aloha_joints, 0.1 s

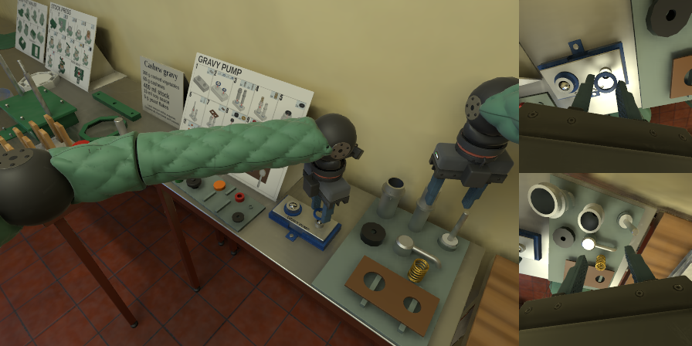R joints -42 123 23 86 117 -69 10, 784 -653 167, 0 0 -100, -1 -100 0, 58. L joints 87 -17 -91 52 87 -87 11, 798 -413 78, 0 0 -100, -85 -52 0, 34. Torso joints 594. Base. Camera 310 -368 637, 72 14 -68, 16 -99 -3
[1.515, -0.299, -1.584, 0.908, 1.519, -1.527, 0.187, 0.31, -0.734, 2.144, 0.393, 1.504, 2.034, -1.202, 0.173, 0.53, 0.594, 0.000, 0.000, 0.000]

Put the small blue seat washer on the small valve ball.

[1.511, -0.300, -1.585, 0.907, 1.516, -1.526, 0.188, 0.27, -0.733, 2.143, 0.393, 1.504, 2.034, -1.202, 0.172, 0.53, 0.593, 0.000, 0.000, 0.000]
